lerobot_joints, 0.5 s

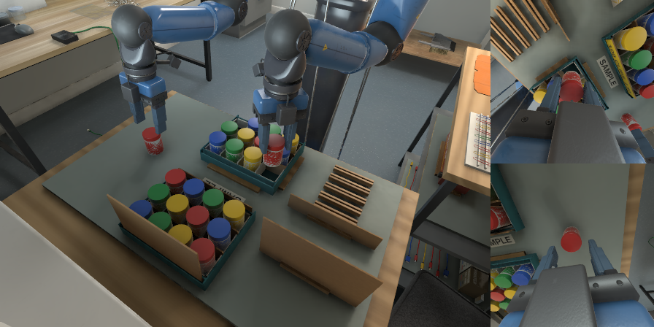R joints 2 16 88 0 -99 -2, 551 -230 104, 8 0 -100, 0 -100 0, 62. L joints -21 11 101 -5 -110 65, 482 81 139, 6 6 -100, 72 -70 0, 44. Torso joints 759. Base. Camera 899 249 546, -59 -34 -73, -53 85 4
{"right_j1.pos": 1.7, "right_j2.pos": 15.9, "right_j3.pos": 88.3, "right_j4.pos": 0.1, "right_j5.pos": -99.4, "right_j6.pos": -1.6, "right_grip.pos": 66, "left_j1.pos": -20.9, "left_j2.pos": 11.3, "left_j3.pos": 101.2, "left_j4.pos": -4.8, "left_j5.pos": -110.4, "left_j6.pos": 64.8, "left_grip.pos": 46, "t1.pos": 758.9, "forward.pos": 0.0, "left.pos": 0.0, "turn_left.pos": 0.0}

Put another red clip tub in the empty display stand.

{"right_j1.pos": 1.5, "right_j2.pos": 15.4, "right_j3.pos": 86.3, "right_j4.pos": 0.0, "right_j5.pos": -96.7, "right_j6.pos": -1.5, "right_grip.pos": 66, "left_j1.pos": -21.1, "left_j2.pos": 10.2, "left_j3.pos": 97.6, "left_j4.pos": -5.0, "left_j5.pos": -105.6, "left_j6.pos": 64.8, "left_grip.pos": 43, "t1.pos": 758.9, "forward.pos": 0.0, "left.pos": 0.1, "turn_left.pos": 0.0}
